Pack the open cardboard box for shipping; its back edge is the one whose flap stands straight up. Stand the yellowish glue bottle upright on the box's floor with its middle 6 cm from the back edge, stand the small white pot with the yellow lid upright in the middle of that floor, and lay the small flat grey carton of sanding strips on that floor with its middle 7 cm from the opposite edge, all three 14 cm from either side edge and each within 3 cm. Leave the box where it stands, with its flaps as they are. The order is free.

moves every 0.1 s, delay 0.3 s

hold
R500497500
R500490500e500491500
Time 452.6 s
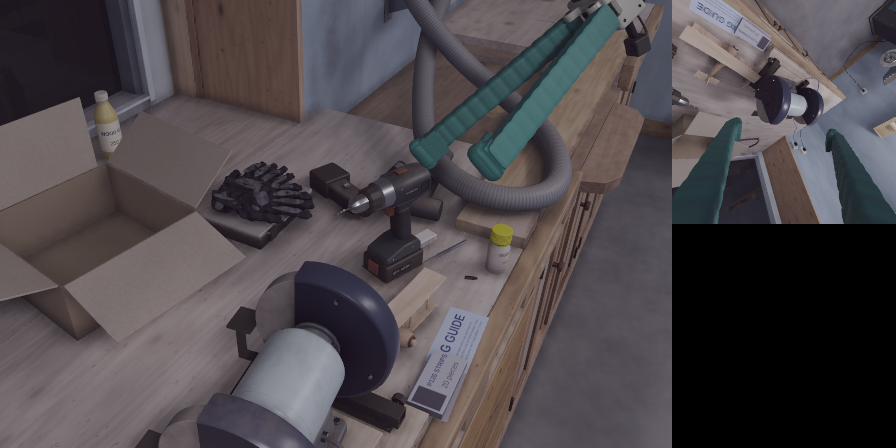C535 R534606429429555457520456412190e682569371

R500484500e500482500
R500482500e500479500
R500486500e500484500
hold
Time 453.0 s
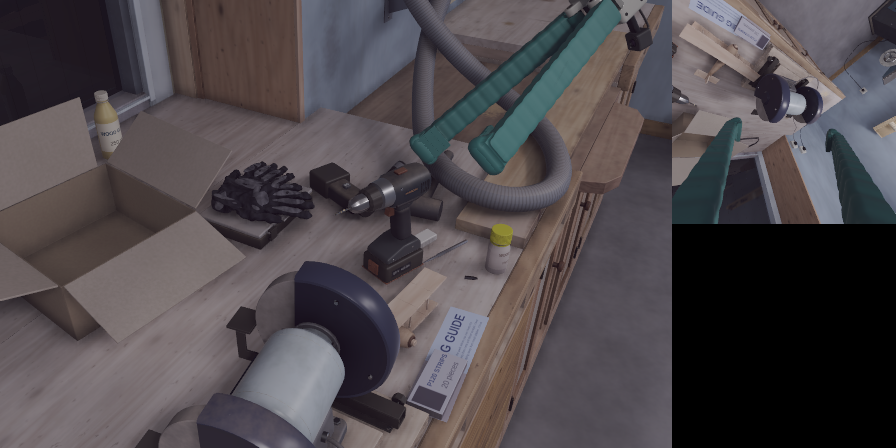C535 R534603429428555457520456412190e682568371

hold
hold
hold
hold
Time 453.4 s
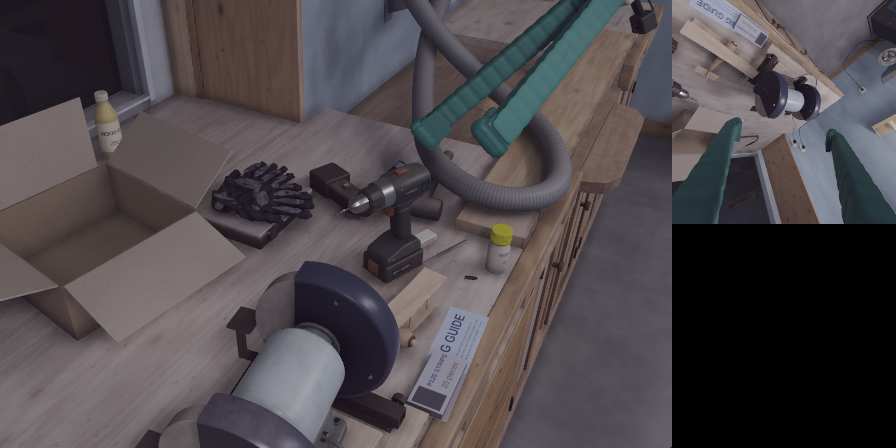C535 R534598429429555457520456412190e682562371

R501511500503496500460
R503525500506492500460
R503536500508488499460
R504543499509486498500
R505548500510484498460
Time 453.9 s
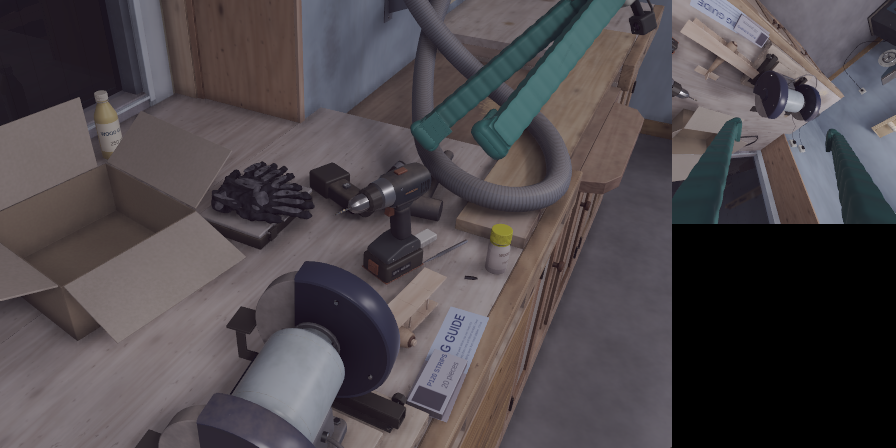C535 R534602429430556456523459412190e681561373

R506548499511484498460
R505548499512484498460
R505548499512484498460
R505549500511484497460
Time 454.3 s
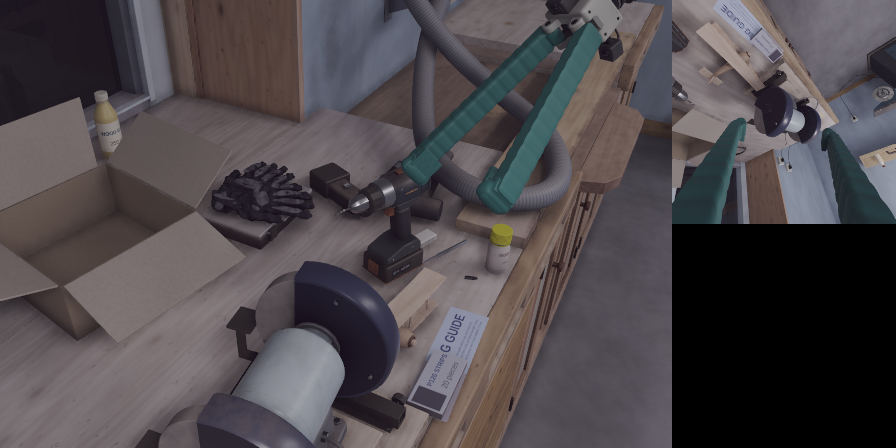C535 R535618429439562451539469413167e678560379

R505548500511484498460
R505548500512484498460
R505548500512484498500
R505548500512485498500
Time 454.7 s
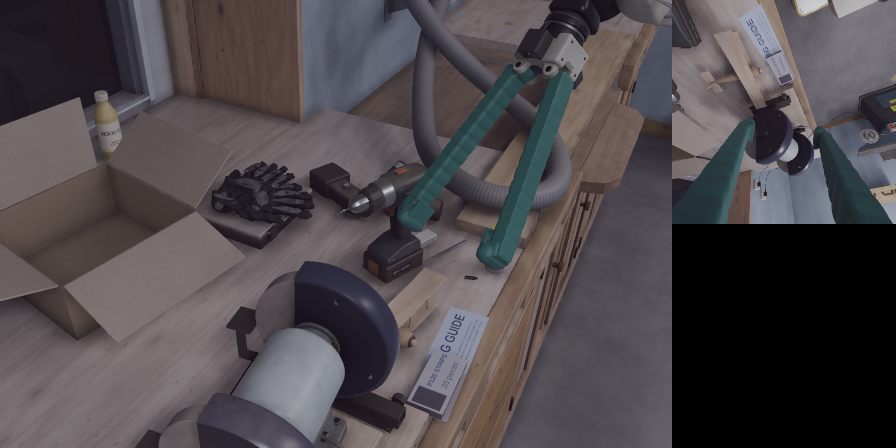C535 R538639428452571448558481421132e674558388

R505547500512485499500
R506544499511486499500
R505540500510487499500
R504534500508489499500
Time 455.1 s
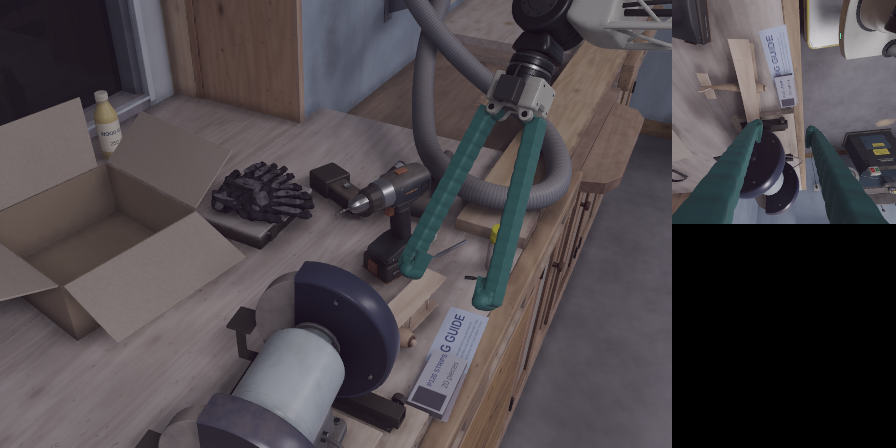C535 R539660428466580451575492435096e670558395

R502527500507491499500
R502515500
hold
hold
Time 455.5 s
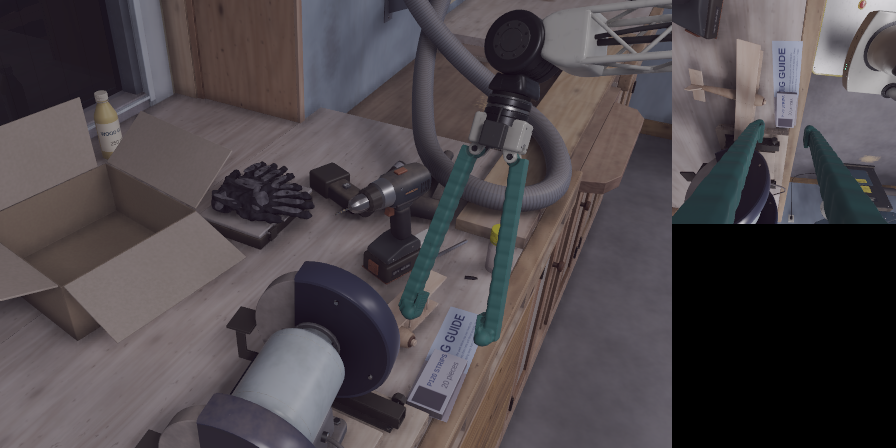C535 R541677428477587457587498450092e667557399

hold
R498509495500500500488
R495520491
R493527488
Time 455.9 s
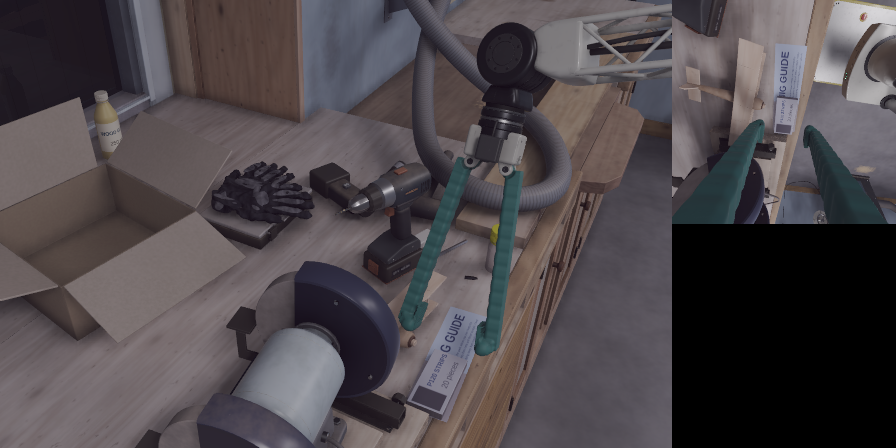C535 R542681428479589459589500454092e666557400

R493529486
R494527486
R495523489
R496517492
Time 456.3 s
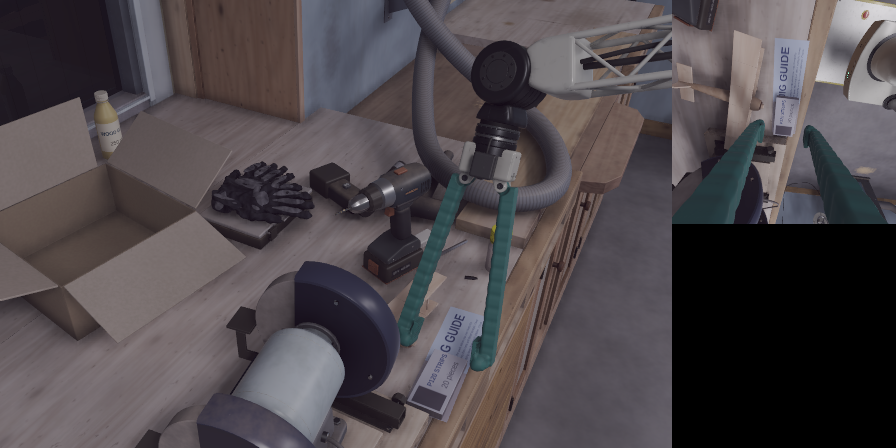C535 R540688425480589459589499454088e665557401

R497513494
R499507497
hold
hold
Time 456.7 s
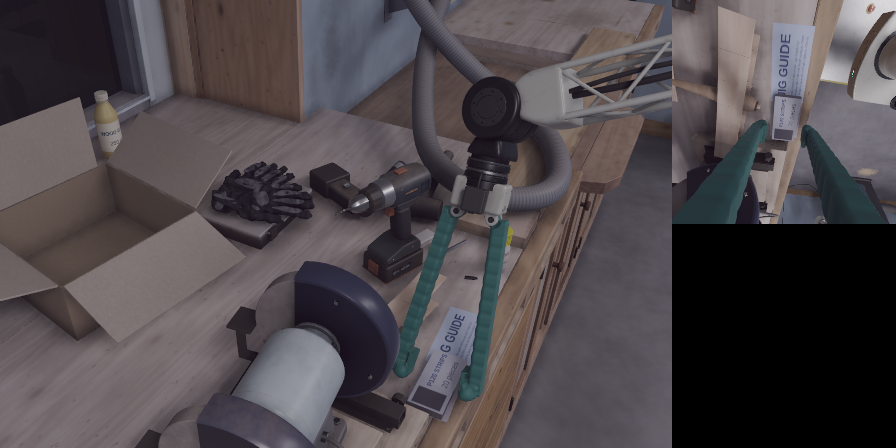C535 R537698420480589459589499454080e662557403

hold
R500501500
R500504500
R500505500
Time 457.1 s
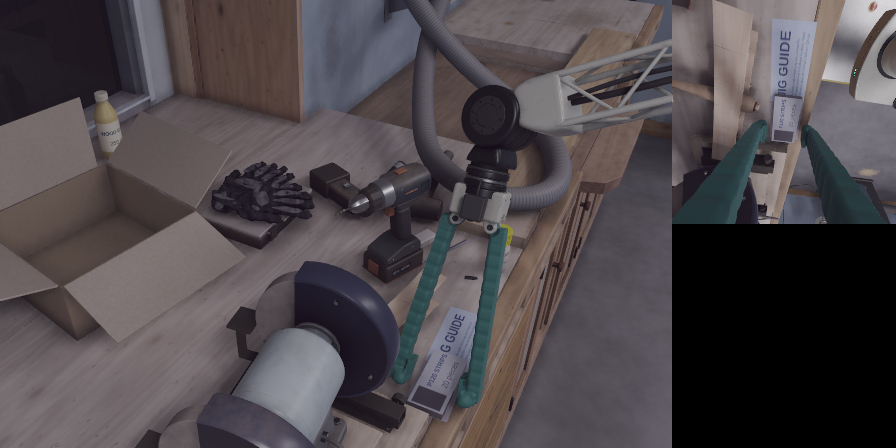C535 R537700419479589459589499454080e662557403

R500505500
R500506500
R500500500
hold
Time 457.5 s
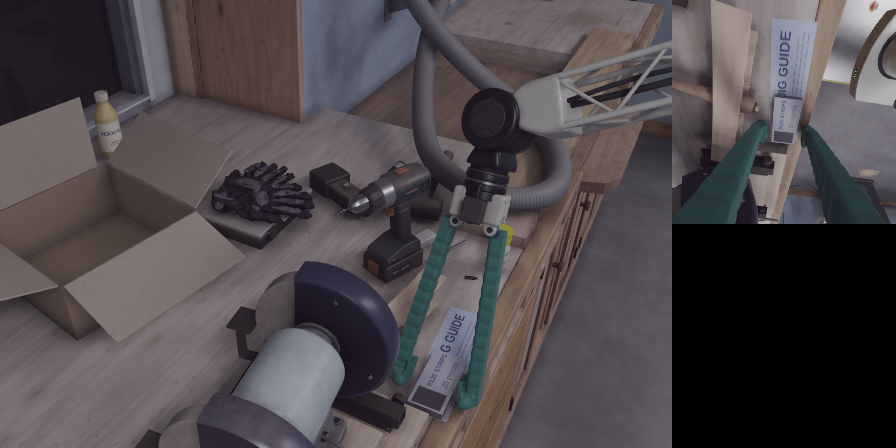C535 R537701419479589459589500454080e662557404

hold
hold
hold
hold
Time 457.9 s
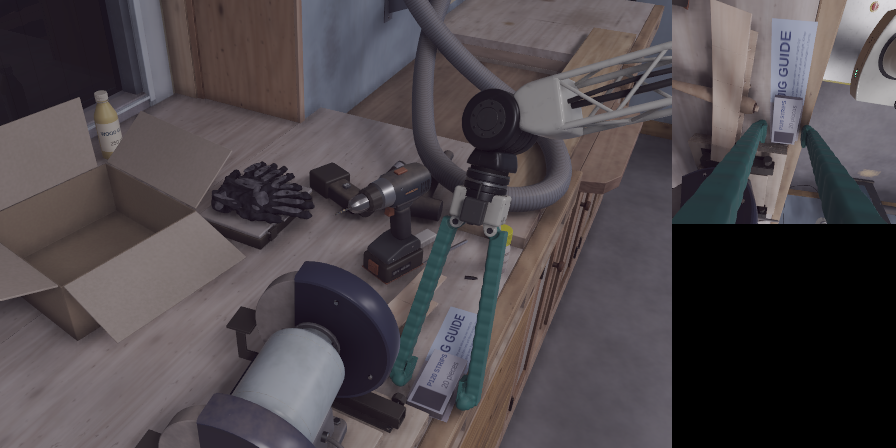C535 R537701419479589459589500454080e662557404

R500498500
R500497500500500500460
R500498500500500500460
R500499500500500500460
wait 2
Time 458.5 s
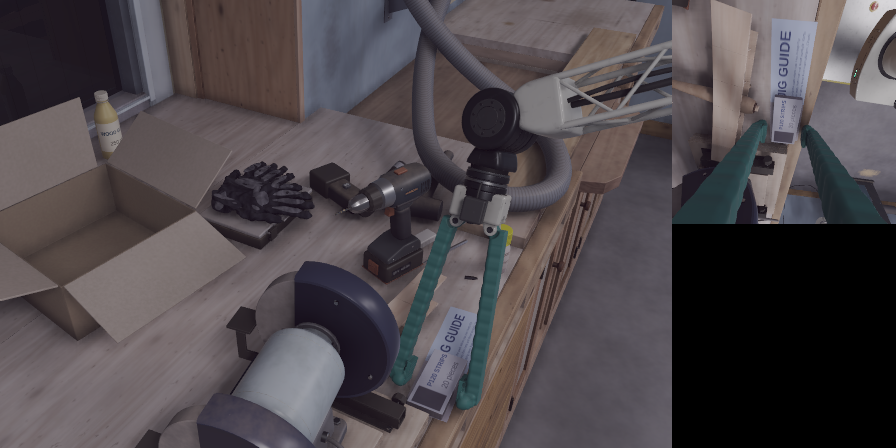C535 R537701419479589459589500454080e662557403

R500500500500500500460
R500500500500500500460
R500500500500500500460
R500500500500500500490
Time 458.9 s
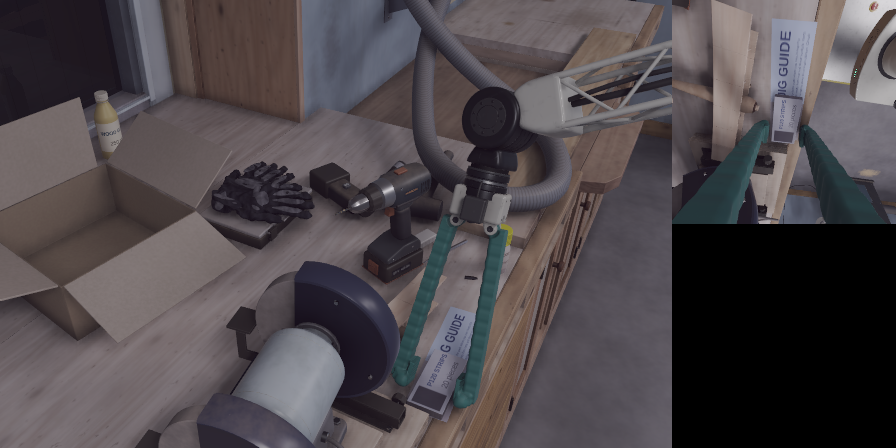C535 R537701419479589459589500454066e662557403

R500500500500500500490
R500500500500500500490
hold
hold
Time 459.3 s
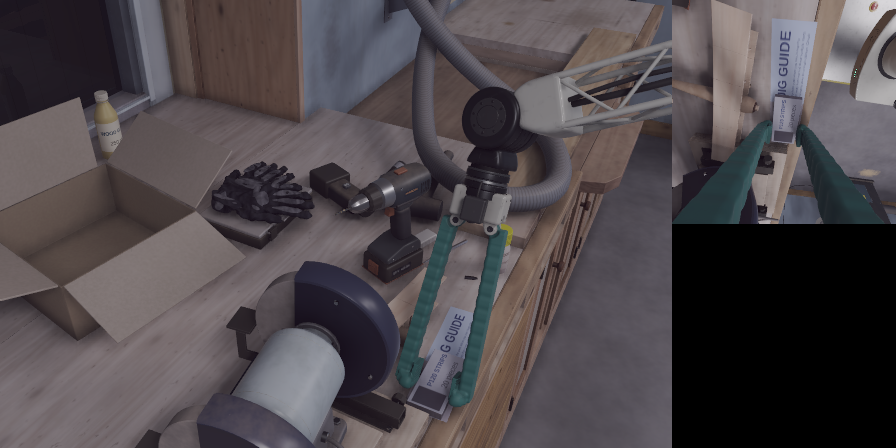C535 R537701419479589459589500454055e662557403

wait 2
R500490500
R500479502
R501468506
R502462511
R501456519
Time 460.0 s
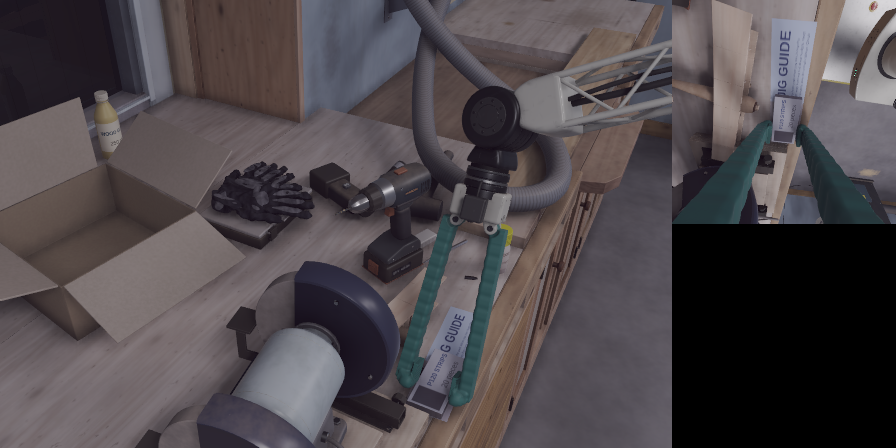C535 R537699419479589459589500454055e663557403

R498454525
R492455529500501499500
R486457530500502499500
R478458527500502500500
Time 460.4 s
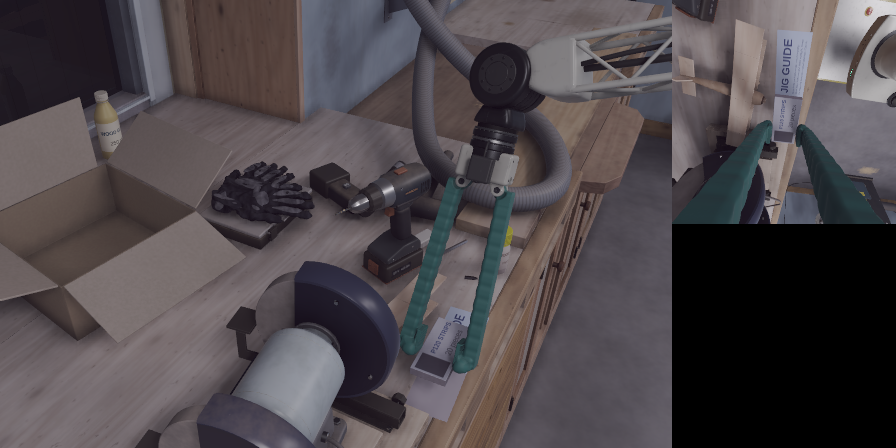C535 R538683424478589459589501454055e666557401

R471459522499502500500
R465461517499503500500
R460463514499504501500
R457465511499504501500
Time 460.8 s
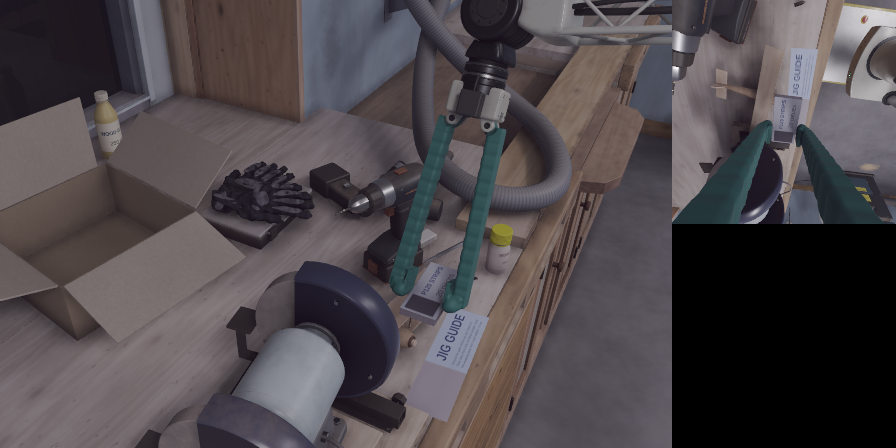C535 R532664436478589460588500452055e660557404

R455468510499504502500
R453471509499504502500
R451473509499504502500
R449477511499504502500
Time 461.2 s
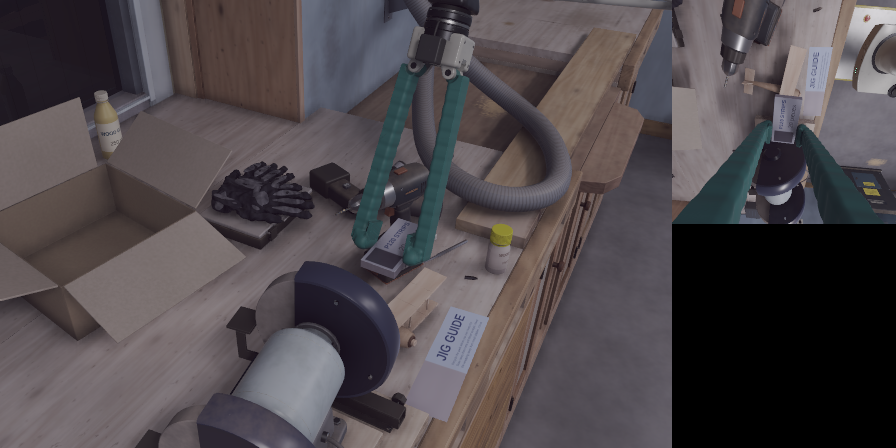C535 R517648443477589462585499447055e648557412

R448481512498504502500
R447486513498504502500
R446490515499504502500
R445494516499505502500
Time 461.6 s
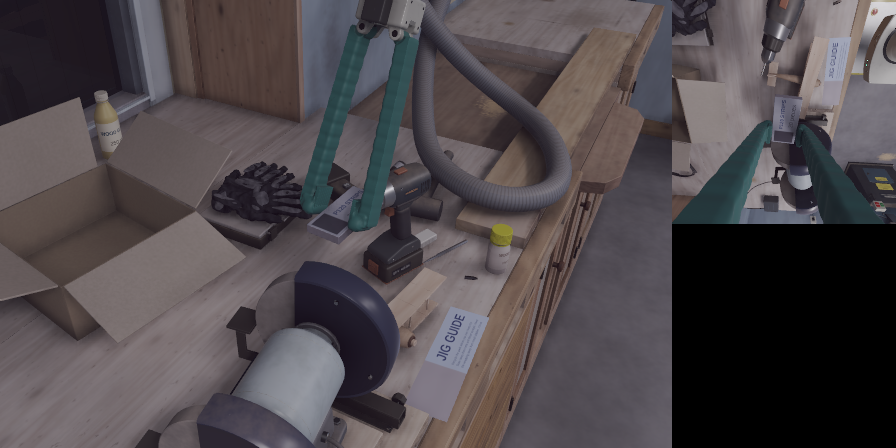C535 R497636447475590464582500443055e633559421

R445498518499505502500
R446503520499504502500
R447507521499504502500
R447510521499504502500
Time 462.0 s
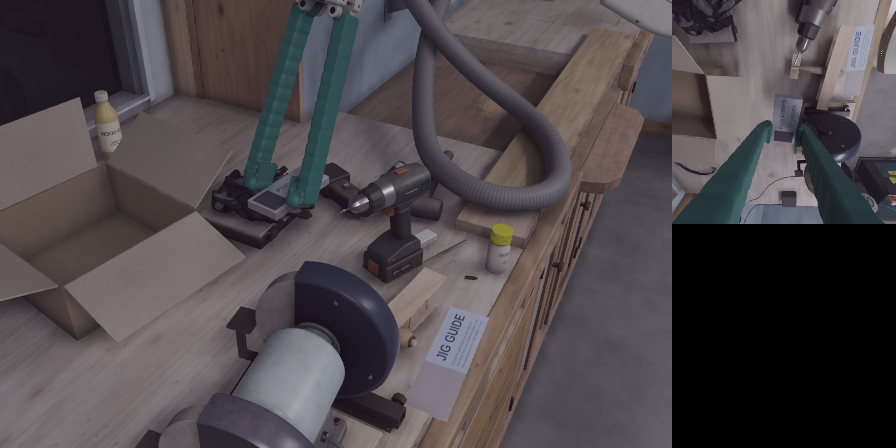C535 R475631454473589464579499438055e613564430

R448512522500504502500
R449515522500505502500
R450517522500505502500
R451519523500504502500
